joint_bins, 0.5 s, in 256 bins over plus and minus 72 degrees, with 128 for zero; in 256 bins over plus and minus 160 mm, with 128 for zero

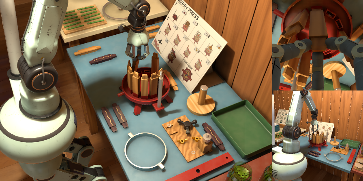R joints -6 8 117 -1 46 7, 392 38 218, 1 0 -100, 100 -1 1, 15, tips 0 -18 146, 18 11 146, -6 4 142. Torso joints 253. Base. Camera -53 -915 1136, 28 62 -73, 91 -42 -1

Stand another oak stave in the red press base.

125 127 132 128 125 134 0 128 127 129 129 129 129 128 128 128 128 128 128 128
